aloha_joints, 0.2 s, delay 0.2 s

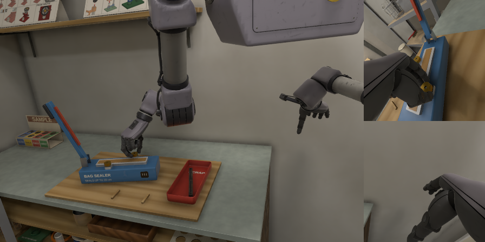R joints -36 7 131 143 60 -107, 304 -284 172, 33 -8 -94, 55 -79 26, 96, tips 15 -12 123, 26 105 124, 5 106 125, -16 106 122, -40 102 103. L joints 16 -1 64 -34 -96 114, 442 373 100, 0 0 -100, 39 -92 0, 21, tips 16 -28 124, 22 -64 126, 5 -64 126, -11 -40 66, -27 -37 59. Torso joints 722. Base. Camera -562 318 570, 93 -14 -34, -18 -98 -9
[0.280, -0.009, 1.123, -0.595, -1.674, 1.997, 0.22, 0.016, -0.028, 0.124, 0.022, -0.064, 0.126, 0.005, -0.064, 0.126, -0.011, -0.040, 0.066, -0.027, -0.037, 0.059, -0.635, 0.118, 2.294, 2.496, 1.049, -1.874, 1.00, 0.015, -0.012, 0.123, 0.026, 0.105, 0.124, 0.005, 0.106, 0.125, -0.016, 0.106, 0.122, -0.040, 0.102, 0.103, 0.722, 0.000, 0.000, 0.000]

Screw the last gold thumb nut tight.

[0.076, 0.004, 1.376, -0.640, -1.335, 1.452, 0.04, 0.016, -0.046, 0.119, 0.021, -0.054, 0.123, 0.005, -0.055, 0.121, -0.011, -0.040, 0.060, -0.027, -0.038, 0.056, -0.635, 0.116, 2.294, 2.496, 1.048, -1.875, 1.00, 0.015, -0.012, 0.123, 0.026, 0.105, 0.124, 0.005, 0.106, 0.125, -0.016, 0.106, 0.122, -0.040, 0.102, 0.103, 0.722, 0.000, 0.000, 0.000]
